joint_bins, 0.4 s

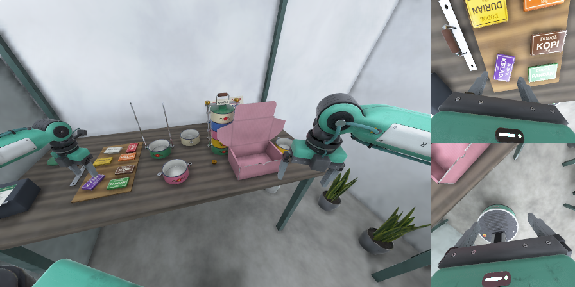R joints 103 44 -86 119 -76 97 -104, 474 -163 197, 0 0 -100, 0 -100 0, 110. L joints 82 97 -83 100 91 -89 9, 413 649 76, -1 0 -100, 10 -99 0, 68. Torso joints 490. Base. Camera 139 22 536, 78 19 -60, 23 -97 0

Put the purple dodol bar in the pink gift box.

129 128 128 128 129 129 128 255 131 130 118 130 126 136 128 157 126 128 128 128
